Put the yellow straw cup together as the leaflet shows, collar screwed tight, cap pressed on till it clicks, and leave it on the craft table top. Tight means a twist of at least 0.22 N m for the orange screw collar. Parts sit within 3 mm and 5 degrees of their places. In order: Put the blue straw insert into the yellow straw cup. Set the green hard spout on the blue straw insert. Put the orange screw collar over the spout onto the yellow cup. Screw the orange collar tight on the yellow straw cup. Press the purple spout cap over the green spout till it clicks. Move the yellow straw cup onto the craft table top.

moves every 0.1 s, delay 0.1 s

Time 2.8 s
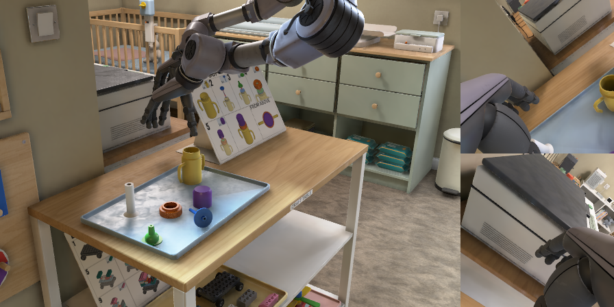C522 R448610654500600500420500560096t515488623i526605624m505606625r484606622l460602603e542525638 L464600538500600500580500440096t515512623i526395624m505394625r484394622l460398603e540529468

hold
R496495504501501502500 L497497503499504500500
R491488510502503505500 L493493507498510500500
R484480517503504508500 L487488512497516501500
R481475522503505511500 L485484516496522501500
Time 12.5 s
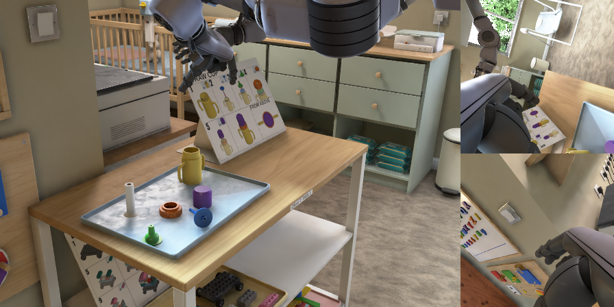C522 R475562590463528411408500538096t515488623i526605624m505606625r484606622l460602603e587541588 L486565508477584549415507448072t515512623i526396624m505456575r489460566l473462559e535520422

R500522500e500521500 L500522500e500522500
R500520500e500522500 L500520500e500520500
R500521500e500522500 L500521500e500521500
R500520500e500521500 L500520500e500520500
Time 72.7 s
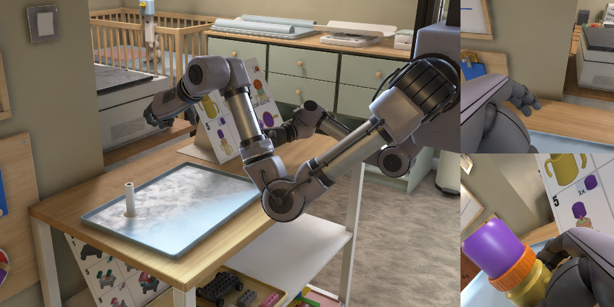C522 R519642603462528412408499539051t515515624i524581626m505581625r486580621l466575610e622641585 L462598546506582557599500489081t515501624i525406626m505405626r489460566l473463560e528623488

R503506501i500479497r498495500
Ri500479497r498495500
Ri500479497r498495500
Ri500479496r498495500
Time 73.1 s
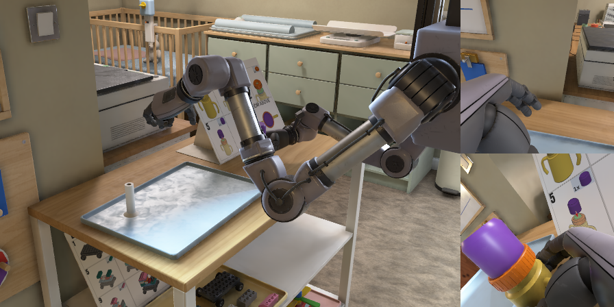C522 R520644603462528412408499539051t515515624i524581626m505581625r486580622l466575610e624642585 L462598546506582557599500489081t515501624i525406626m505405626r489460566l473463560e528623488

Rt503536490i499481497m500486496r499495500
Rt501517497i500491499m500493499r499498500
Rt500499500i500501500m500500501r500501500
Rm500501500l500501500
Ri500501500r500501500
Rt500501500i500501500m500501499r500501500l500502500
Rt500499500i500502500m500502500r500502500l499503500
Rt500495500i501505500m500506500r499506500l499507500
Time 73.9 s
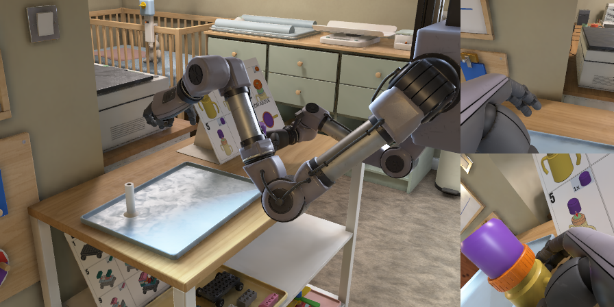C522 R520644604463528412408499539056t515512624i524583626m505583625r486582622l466576610e624642585 L462598546506582557599500489081t515501624i525406626m505405626r489460566l473463560e528623488

Rt500490500i501508500m500508500r499508500l498510500
R502498505t500490500i501510500m500510500r499510500
R505496512t500491500i501510500m500510500r499510500l499506499
R509492519t500492500i501510500m500510500r499511500l498509497
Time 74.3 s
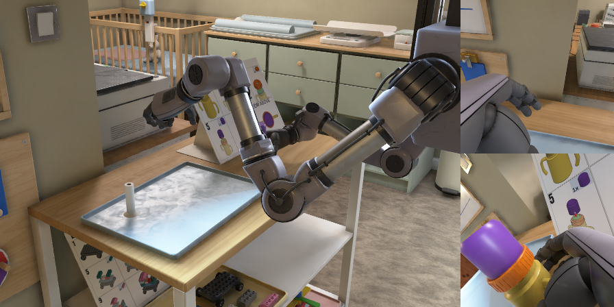C522 R521644605463528412408499539076t515503624i525593626m505593626r485592622l464587610e624642586 L462598546506582557599500489081t515501624i525406626m505405626r489460566l473463560e528623488

R513489524t500491500m500510500r499510500l498511496
R517484529t500493500i501506499r499507500
R521479531i500503499m500503500r500503500l499505498
R523473529i500501500m500499500r500499500
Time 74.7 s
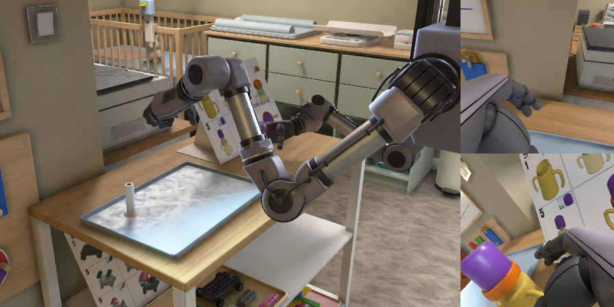C522 R527638615462528412408499539096t515492624i526603625m505604626r484604622l461598605e629641595 L462598546506582557599500489081t515501624i525406626m505405626r489460566l473463560e528623488

R524470525i500499500
R521470520m500498500
R517472516i500499500
R511477511
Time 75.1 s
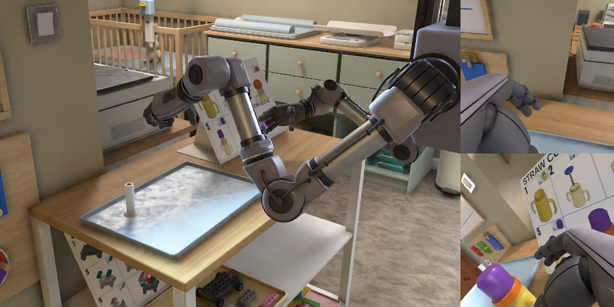C522 R536627625462529412408499539096t515492624i526602625m505603626r484603622l461598605e637639607 L462598546506582557599500489081t515501624i525406626m505405626r489460566l473463560e528623488

R506482509
R503489505
R501495502
hold
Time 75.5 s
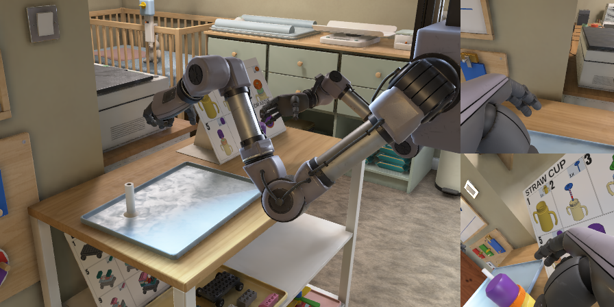C522 R538620628463528412408499539096t515492624i526602625m505602626r484603622l461598605e640636613 L462598546506582557599500489081t515501624i525406626m505405626r489460566l473463560e528623488

hold
hold
hold
hold
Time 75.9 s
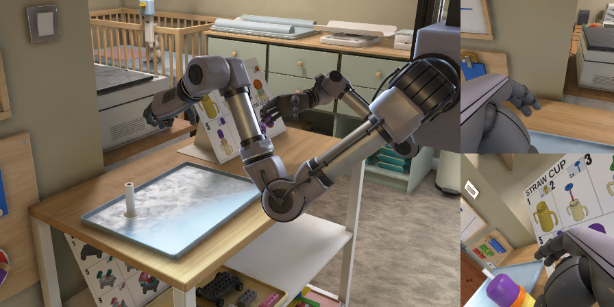C522 R538620628463528412408499539096t515492624i526602625m505602626r484603622l461598605e640636613 L462598546506582557599500489081t515501624i525406626m505405626r489460566l473463560e528623488

R500500500
hold
hold
hold
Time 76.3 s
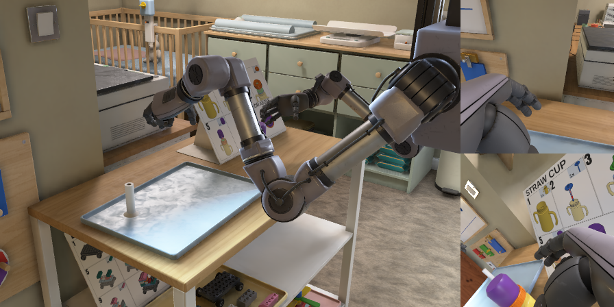C522 R538620628463528412408499539096t515492624i526602625m505602626r484603622l461598605e640636613 L462598546506582557599500489081t515501624i525406626m505405626r489460566l473463560e528623488

done
